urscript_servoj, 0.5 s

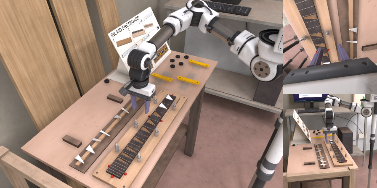R joints 18 107 -97 110 -76 79 -6, 617 280 90, -1 0 -100, 100 9 -1, 48. Torso joints 618. Base. Camera 175 887 753, 46 -64 -62, -82 -57 -2
servoj([0.3113, 1.8610, -1.6849, 1.9119, -1.3255, 1.3752, -0.1045])
rq_move(145)
set_torso([0.618])
set_base([0.000, 0.000, 0.0000])

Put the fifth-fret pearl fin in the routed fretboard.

servoj([-0.1079, 1.7877, -1.7431, 1.3884, -1.3241, 1.4459, -0.2005])
set_base([0.000, 0.000, 0.0001])
